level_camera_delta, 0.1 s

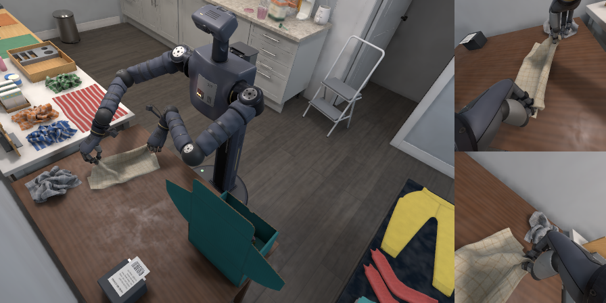R -508 989 846, 4 100 -4, -66 0 -75, 0, tips 16 32 125, 21 47 124, 5 47 126, -13 47 122, -27 49 109. L -280 1003 980, -27 94 21, 31 -12 94, 0, tips 15 -43 121, 22 -48 125, 5 -41 122, -12 -47 122, -28 -49 109. Base. Camera 1057, 8 71 70, 99 -11 0

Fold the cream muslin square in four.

R512482485500496500499t505544477i497478488m500488493r500500500l500501500 L509473489498500498500t505472482i496524487m500506496r500499500l501500500
